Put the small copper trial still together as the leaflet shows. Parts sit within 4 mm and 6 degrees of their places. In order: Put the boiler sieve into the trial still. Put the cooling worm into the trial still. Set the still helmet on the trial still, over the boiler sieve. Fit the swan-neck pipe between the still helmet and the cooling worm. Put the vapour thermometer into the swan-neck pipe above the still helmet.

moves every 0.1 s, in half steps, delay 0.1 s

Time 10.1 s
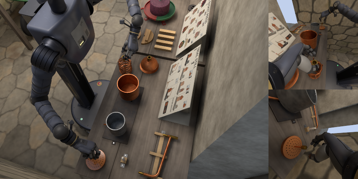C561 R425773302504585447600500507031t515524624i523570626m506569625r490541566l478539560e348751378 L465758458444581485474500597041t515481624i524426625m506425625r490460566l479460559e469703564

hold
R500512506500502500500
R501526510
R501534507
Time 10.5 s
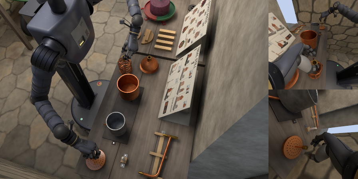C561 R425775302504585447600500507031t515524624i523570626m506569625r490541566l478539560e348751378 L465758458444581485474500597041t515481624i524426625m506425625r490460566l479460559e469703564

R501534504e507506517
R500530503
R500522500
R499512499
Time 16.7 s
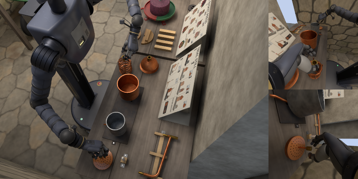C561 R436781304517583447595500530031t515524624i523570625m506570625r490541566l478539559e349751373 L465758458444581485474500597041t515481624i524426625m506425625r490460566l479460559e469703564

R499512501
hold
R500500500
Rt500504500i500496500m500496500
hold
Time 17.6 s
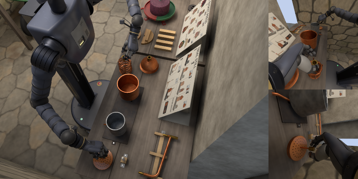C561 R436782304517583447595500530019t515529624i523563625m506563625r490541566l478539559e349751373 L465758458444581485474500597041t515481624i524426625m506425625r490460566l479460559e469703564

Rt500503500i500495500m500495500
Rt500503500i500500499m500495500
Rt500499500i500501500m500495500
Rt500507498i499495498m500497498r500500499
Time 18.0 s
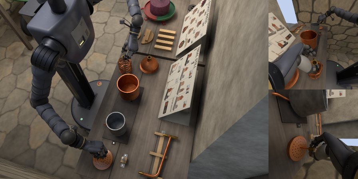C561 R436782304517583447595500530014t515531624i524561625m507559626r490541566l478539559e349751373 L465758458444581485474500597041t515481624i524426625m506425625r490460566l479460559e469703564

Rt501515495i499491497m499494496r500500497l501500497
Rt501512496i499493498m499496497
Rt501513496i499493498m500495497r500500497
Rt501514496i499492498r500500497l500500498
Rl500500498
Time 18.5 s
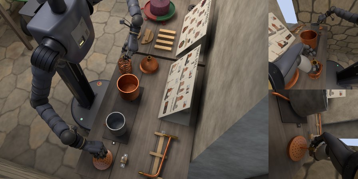C561 R436782304517583447595500530011t515532624i524559625m506558625r490540562l479539556e349751373 L465758458444581485474500597041t515481624i524426625m506425625r490460566l479460559e469703564

Rt501515496m499494498r500500497l500501498
Rt501515495l501501498
R500496500t502516495i498491497m499494497r500501497l500501498
R500480500m500494497l500501498
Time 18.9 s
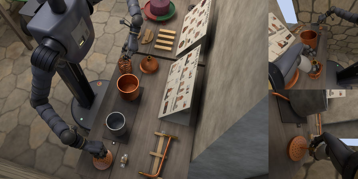C561 R436782304517583447595500530011t515533624i524559625m506557625r490540559l479540554e349751373 L465758458444581485474500597041t515481624i524426625m506425625r490460566l479460559e469703564

R501456501r500501498l500501498e499498490
R502432506501496499500t501517494i497490497m500493497e497492479
R503414513503490497500i497489496r499501499e494486466
R510406523506484498500t502519493m499492496r499501499l500500499e493480456
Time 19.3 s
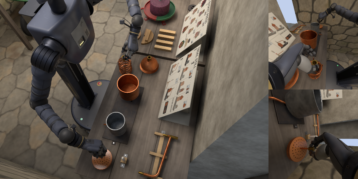C561 R436774304518583448595499531010t516533624i524559626m506557625r490542557l479542552e349750371 L465758458444581485475500597041t515481624i524426625m506425625r490460566l479460559e469703564

R515404535507480496500i498488495e497478452
R521408545509476495500r500501499e502480451
R526416554509472495500e509482450
R530424561512468495500e517484450
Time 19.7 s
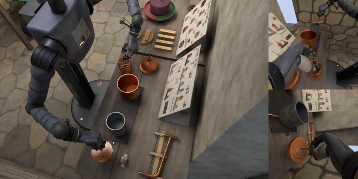C561 R440752313529585457588494546010t515534624i524559625m505557625r490543556l478542551e349745359 L465758458444581485474500597041t515481624i524426625m506425625r490460566l479460559e469703564

R534430569512468495500
R536440575512466495500
R539448580510466494500
R542458583509466495500
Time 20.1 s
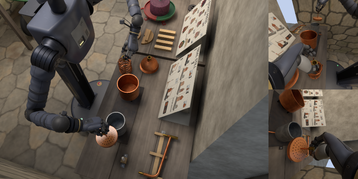C561 R448738329540587472574487566010t515534624i524559625m505557624r490543556l478542551e354742349 L465758458444581485474500597041t515481624i524426625m506425625r490460566l479460559e469703564

R541464586507466496500
R541472589504466496500
R543478590504466496500
R542484593503466497500e554498471
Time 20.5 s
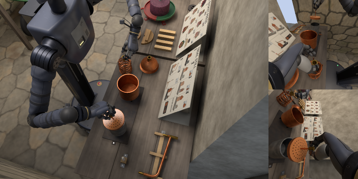C561 R457732348548587486555482581010t515534624i524559625m505557624r490543556l478542551e362739340 L465758458444581485474500597041t515481624i524426625m506425625r490460566l479460559e469703564

R541488595500468497500t501518494m501493497e564500476
R538494597497468497500e566500481
R536500599496468498500e572502485
R532504600494468500500e580506494
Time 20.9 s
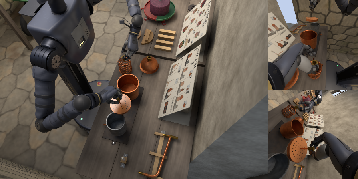C561 R465730366550586496537483591010t515534624i524559625m507557625r490543556l478542551e373739336 L465758458444581485475500597041t515481624i524426625m506425625r490460566l479460559e469703564

R529508600492468499500e586510504
R526512602490470498500e587512514
R521514602487470498500e588514524
R514516592486474499500e579514529
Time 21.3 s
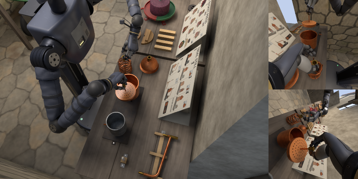C561 R471732390550586503512490599010t515533624i524559625m507557625r490543556l478542551e395741338 L465758458444581485475500597041t515481624i524426625m506425625r490460566l479460559e469703564

R507516577486478499500
R501518555490484498500
R498516534494488500500
R499508517497494500500
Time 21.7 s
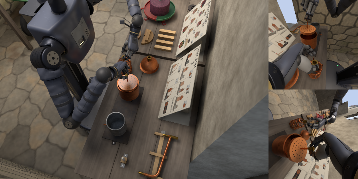C561 R473736404550586502498499600010t515533624i524559625m507557625r490543556l478542551e404742342 L465758458444581485475500597041t515481624i524426625m506425625r490460566l479460559e469703564

R500502506
hold
hold
hold
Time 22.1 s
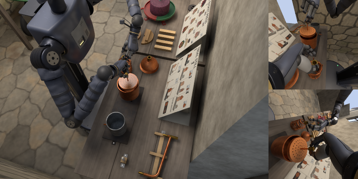C561 R473737406550586502496500600010t515533624i524559625m507557625r490543556l478542551e405743343 L465758458444581485474500597041t515481624i524426625m506425625r490460566l479460559e469703564

R496502501
R496504504
R496506504t503519493i497487496m499493497
R497506505
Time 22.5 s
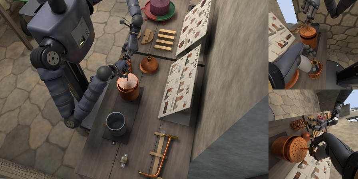C561 R472738407550586502496500600010t515533624i524559625m507557625r490543556l478542551e404743343 L465758458444581485474500597041t515481624i524426625m506425625r490460566l479460559e469703564

R496508504
R497508503
R499510501
R500510500
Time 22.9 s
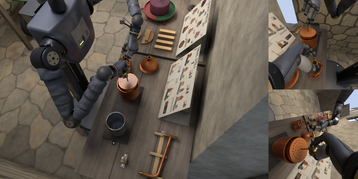C561 R472740408550586502496500600010t515534624i523559626m506557625r490543556l478542551e403744343 L465758458444581485474500597041t515481624i524426625m506425625r490460566l479460559e469703564

R499510499
R499510499
R499510501
R499510501
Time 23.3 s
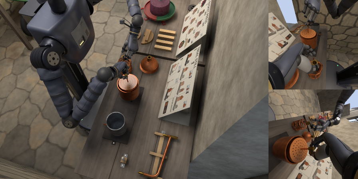C561 R472742407550586502496500600010t516534624i523559626m506557625r490543556l478542551e401745344 L465758458444581485474500597041t515481624i524426625m506425625r490460566l479460559e469703564

hold
hold
Rt501518493i498486494
hold
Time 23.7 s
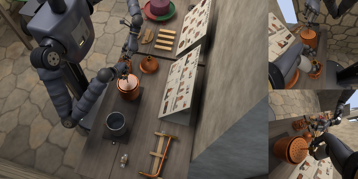C561 R471744408550586502496500600010t516534624i523559626m506557625r490543556l478542551e400745344 L465758458444581485474500597041t515481624i524426625m506425625r490460566l479460559e469703564

R500502500 L500502500
R501518499t502517494i498488495m500494497 L500512503
R501536499 L500526506
R500552497e464514511 L498534504
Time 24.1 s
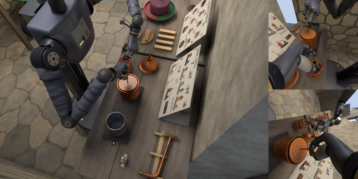C561 R472745407550586502496500600010t515533624i524559625m506557625r490543556l478542551e399745344 L465759458444581485474500597041t515481624i524426625m506425625r490460566l479460559e469703564

R500560497 L499534501
R500566497 L499528501
R500564497 L500522500t500496500i500504500m500504500
R502556496 Lt500495500m500505500
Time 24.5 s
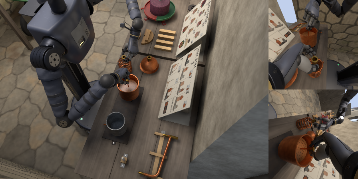C561 R472758407550587502496500600010t515533624i525559625m507557625r490543556l478542551e391748346 L465766458444581485474500597041t515481624i524426625m506425625r490460566l479460559e468706563

R503544497t502516495m499495498 Lt500495500i500504500m500505500
R501532499 L500500500t500496500i500504500m500505500
R500518500t502512496i497491497m500496498 Lt500496500i500504500m500505500
R499508499t501504499i499497499m501499499 Lt500496500i500504500m500505500
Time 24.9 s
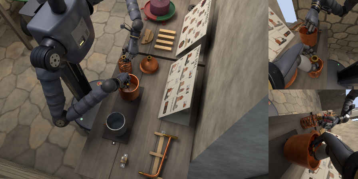C561 R472768407550586502496500600010t515533624i525558625m506557625r490543556l478542551e387748347 L465767458444581485475500597030t515476624i524431625m506431625r490460566l479460559e468707563

Rt500500499i501501500m501501500 Lt500496500i500505500m500505500
Rt500499500i501503500m500503500 Lt500501500i500505500m500501500
Rt500498500i500504500m500504500 Lt500499500i500501500m500502499
Rt500497500i500504500m500504500 Lt500492498i499502499m500504498r500500499
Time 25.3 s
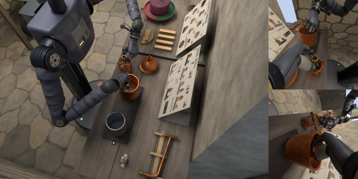C561 R472769406550586502496500600015t515530624i525561625m507559625r490543556l478542551e386748346 L465767458444581485474500597024t515474625i524436626m506435626r490460566l479460559e468707563

Rt500492500i500508500m500510500r500498504l500499503 Lt501484496i499505498m500507497r500500497l500500498
Rt500495500i499507500r500499504 Lt502480494i499508498m499509497
Rr500498507l501498506 Li499508498r500500497l501500497
Rl500499503 Lm499510497r500500497
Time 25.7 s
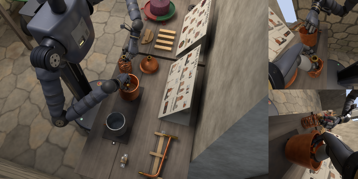C561 R472769406550586502496500600030t515524624i524569625m507569625r490541560l478540553e386748346 L465767458444581485475500597021t515472624i524436625m506435625r490460563l478460557e468707563

Rr500500503l500500502 Ll501499498
Rr500500502l500500502 Lt501482495r500500497l500499498
Rr500500502
Rr500500502 Lr500499497l500500498
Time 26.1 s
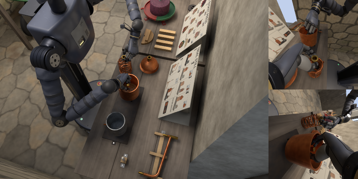C561 R472769406550586502496500600031t515524624i524570625m507570625r490540564l478540557e386748346 L465767458444581485475500597021t515472624i524436625m506436625r490460560l479459554e468707563

Rl501500502
Rr500500501 Lr500499498l500499498
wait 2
Lm500508497r500499499l500500499
hold
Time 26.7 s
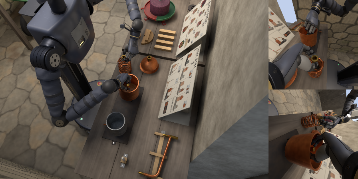C561 R472769406550586502496500600031t515524624i524570625m507570625r490540566l479539560e386748346 L465767458444581485475500597021t516472624i524436625m505436625r490459557l478458552e468707563

hold
R500480500t500493500i500507500m500507500 L500480500i499508497r499499499
R500460500e517498498 L500458497
R501450499e523498499 L495434488501498504500
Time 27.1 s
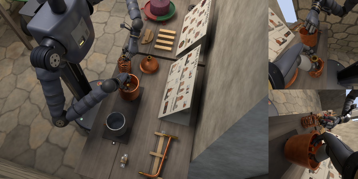C561 R472766406550586502496500600038t515521624i524574625m507573625r490540566l479539560e386748346 L465764458444582485474500597020t515472624i524436625m506436625r490458556l478459551e468706563

R499452499 L491420478502498509500
R498460489503502500500 L487412464502498511500
R494470476504504499500 L482412449505498514500
R487476452507506496500 L478418439506496519500
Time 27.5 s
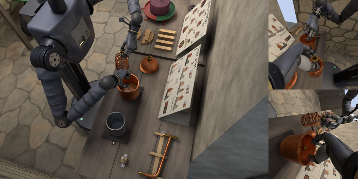C561 R472757405550586502497499600044t515517624i524577625m507577625r490540566l479539560e390747345 L463748453439578486473497596020t515472624i524436625m506436625r489457556l478459551e471704562

R482478431510510494500 L479424433506496519500
R476478415512512495500e420462461 L478428426506496519500
R470480406512512495500e413456468 L477434422505496517500e565514416
R469480402509514495500e411452472 L480442417505496517500e562510408
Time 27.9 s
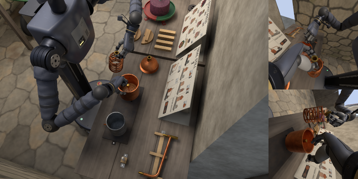C561 R468752390554584505504491600044t515517624i524577625m507577625r490540566l479539560e378741337 L458731438430570487471489595021t514472624i524436625m506436626r489457556l478459551e483708549

R469482402507514496500e415452482 L483448414503494516500e557508402
R468484403504516496500e421458492 L483454408502494511500
R465484403503516497500e430468503 L486462406504494507500
R465482403500516497500 L489470403503492503500
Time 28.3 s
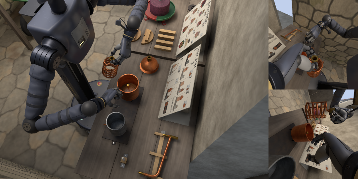C561 R461748369557582503514486598044t515517624i524577625m507577625r490540566l479539560e360731333 L454721419424564487470483594021t514472624i524436625m506436626r489457556l478459551e495710528

R465482403497518500500 L492476400500492500500
R465482406496518501500 L495486398499492496500
R465482406493518501500 L498492398501490492500
R466482404491520502500 L503500398499490487500
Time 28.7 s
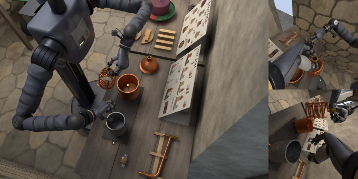C561 R454743348558582495526487596044t515517624i524577625m507577625r490540566l479539560e349727336 L452717397426565483464483592021t514472624i524436625m506436626r489457556l478458551e501709505

R468482406491520502500 L505504400500492484500
R468480406490518504500 L508510400498492483500t504482494r500499500
R468478406490518504500 L509514399497490481500e489478411
R469478405490518504500 L510518400496490477500
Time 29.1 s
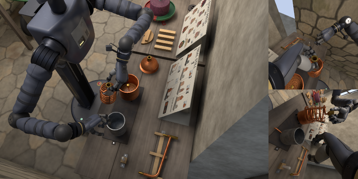C561 R446739327555582482539494592044t515517624i524577625m507577625r490540566l479539560e345726338 L453719375434572479458487590020t514471624i524436625m506436626r490457556l478458551e501705483

R470478409491516502500 L512520404497490476500
R474480419493512501500 L510522414497492479500e479476428
R479482431496510501500 L510522427496492480500e484460439
R485484449 L510520448497492484500e490456458
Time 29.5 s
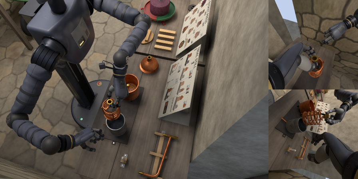C561 R440735306551581472549499587044t515517624i524577625m507577625r490540566l479539560e345723335 L456724353449582474450497587020t515471624i524436625m506436626r490457556l478458551e496698463

R491488468497504500500 L509514468498494489500e493462471
R497494487 L507508486e498480489
R499498499 Lt502483495i498510497m501509496e500492497
hold
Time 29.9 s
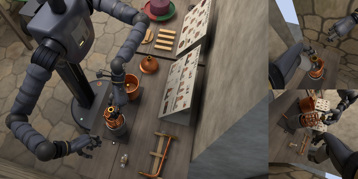C561 R438733301551581470551500586044t515517624i524577625m507577625r490540566l479539560e345721334 L457727349454584472448500585020t515471624i524436625m506436626r490457556l478458551e495693459

hold
hold
hold
L501500501
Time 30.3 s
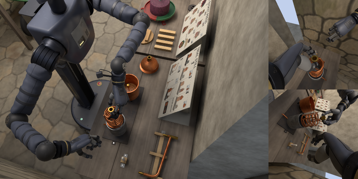C561 R438733302551581470551500586044t515517624i524577625m507577625r490540566l479539560e345721334 L457727349454584472448500585021t515472624i524436625m507436625r490457556l478458551e495693459

L504504504
L505506506
L504506507
L501506504
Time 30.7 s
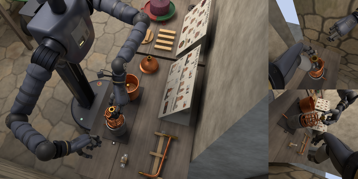C561 R438733302551581470551500586044t515517624i524577625m507577625r490540566l479539560e345721334 L458728349454584472448500585021t515472624i524436625m507436625r490457556l478458551e496693460

L501508501
L501508501
R500500500 L501510501
L500510503
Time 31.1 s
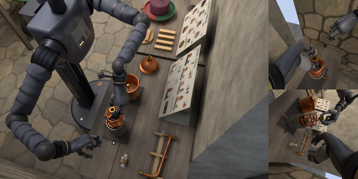C561 R438733302551581470551500586044t515517624i524577625m507577625r490540566l479539560e345721334 L458730350454584472448500585021t515472624i524436625m507436625r490457556l478458551e496695460

L501508501
L500508500
L500510500
L499508501
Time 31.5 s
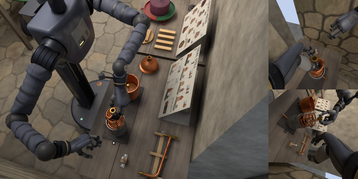C561 R438733301551581470551500586044t515517624i524577625m507577625r490540566l479539560e345721334 L458733350454584472448500585021t515472624i524436625m507436625r490457556l478458551e495696460

hold
hold
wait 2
L499518501
L499538501
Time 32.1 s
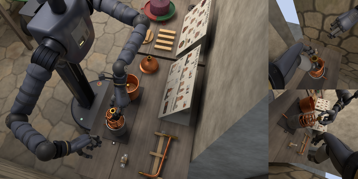C561 R438733301551581470551500586044t515517624i524577625m507577625r490540566l479539560e345721334 L458734350454584472448500585021t515472624i524436625m507436625r490457556l478458551e495698461

L499556501t503482495i498509498m499509497
L497562500e490530498
L496566501
L496564501e484546503
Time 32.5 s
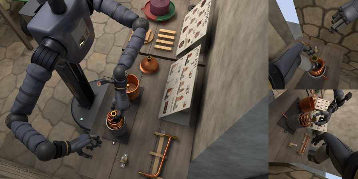C561 R439733301551581470551500586044t515517624i524577625m507577625r490540566l479539560e345721334 L458746350454584472448500585021t515471624i523436625m506436626r490457556l478458551e493705461

L496558501e479556503
L497546500e481546503
L499530501
L499520501t502486496i499507498m500507497
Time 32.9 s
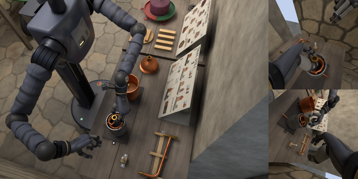C561 R438733302551581470551500586044t515517624i524577625m507577625r490540566l479539560e345722334 L457758349454584472448500585021t515472624i523436625m506436626r490457556l478458551e490714462

Lt501495499i500502499m500502499
L501502501501500499500t500501500i500499500m500499500
L501502501t500502500i500498500m500498500
Lt499503500i499497500m500497500
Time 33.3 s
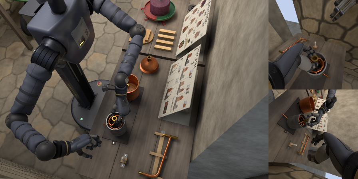C561 R438733302551581470551500586044t515517624i524577625m507577625r490540566l479539560e345721334 L457760350455585472448500585024t516473624i524435626m506435625r490457556l478458551e489714461

Lt499504500i500496500m500496500
Lt499508500i500492500m500491500r500502503l501501504
Lt500506500m500493500r500501503l500501503
Lr500502506l501502506
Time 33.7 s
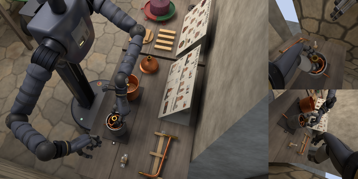C561 R438733302551581470551500586044t515517624i524577625m507577625r490540566l479539560e345722334 L457760350455585472448500585037t515479624i523428626m506428625r490458558l478459553e489714461

Lr500501504l500500503
Ll500500503
Lr500500502l500500502
Lr500500502
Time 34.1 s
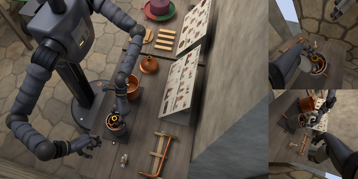C561 R438733302551581470551500586044t515517624i524577625m507577625r490540566l479539560e345722334 L457760350455585472448500585041t515482624i523425626m506425625r490459564l478460558e489714461

Lr500500502l501500501
Lr500500502l501500501
R503502500501502501500t500504500i500496500m500497500 L500496500
R515510505506506500500t500505500i500495500m500496500 L500480500
R532518509511512501500m500496500 L501462501
R549528510517520501500t501500500i500500501m500500501 L504458507501500499500
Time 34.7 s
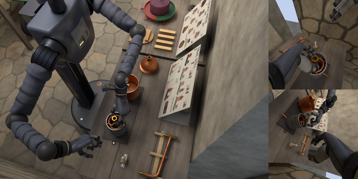C561 R441735302550582471553498585037t515521624i524573625m507573625r490540566l479539560e346722334 L457757350455585472448500585041t515482624i523425626m506425625r490459566l479460559e490713461

R560534511523524501500t501505500i500498500m500498500r500500499l500500499e518496487 L508466515506498495500
R563538511524526500500t500501500r500499500l500499500e522496486 L514474533511498488500
R563538511524526500500t500504499i500496499m500497499r500500499 L522478552514498482500
R562540510526526499500t501510498i499493499m500494499r500500497l500500498 L531482571520496477500e532454530
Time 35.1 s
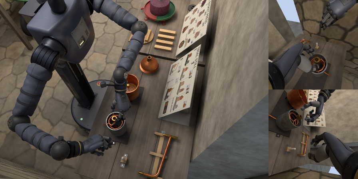C561 R453742304544587477567486572032t515524624i524570625m507571625r490540566l479539559e351721331 L459750355460589477447499585041t515482624i523425626m506425625r490459566l479460559e494707464

R565540507526526499500t500502500i500499500m500499500r500501500l500501500 L537486584523494474500e533448535
R566540506526526499500t499496502i500503501m500501501r500500501l500500501 L541492592524494473500
R568540504524528500500t499494502 L541498595527496473500
R568540504525528502500i500502500 L541502595526496472500
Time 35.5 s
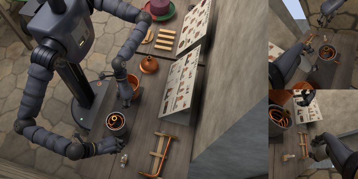C561 R465750306540590484578475557027t515527624i524569625m507569625r490540565l478539559e357723328 L467748371476596488443496582041t515482624i523425626m506425625r490459566l479460559e499699470

R568542501525528502500t500499500 L542506596524496473500e519460539
R571542502525528502500 L544510595524498473500e517460541
R574544502524528503500 L544514595523498474500e514468543
R576544502522526504500 L541518595520498474500e513478548
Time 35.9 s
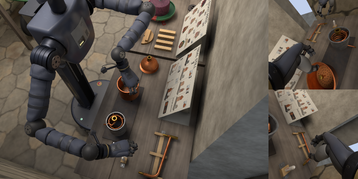C561 R481760307536593495589467531032t515524625i524570625m507570625r490540566l478539560e372729328 L478750394499600507440494580041t515482624i523425626m506425625r490459566l479460559e504689482

R578544503522528504500 L541520595520498474500e511482549
R579542505522528507500 L541520595519498476500e509486553
R579542505524528509500 L539522596517500477500e506488556
R580542506522528510500 L539524596516502478500e503490558
